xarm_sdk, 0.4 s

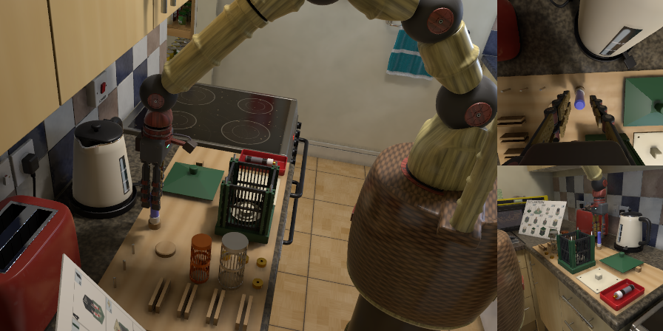R 655 282 1021, 3 1 -100, 26 -97 0, 42. Camera 115 1074 1738, 30 -79 -54, -90 -42 11
arm.set_servo_cartesian([654.6, 282.4, 1021.1, -179.9, -1.9, 15.2])
arm.set_gripper_position(272)

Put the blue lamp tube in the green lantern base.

arm.set_servo_cartesian([653.5, 282.1, 1008.1, -179.9, -0.3, 15.2])
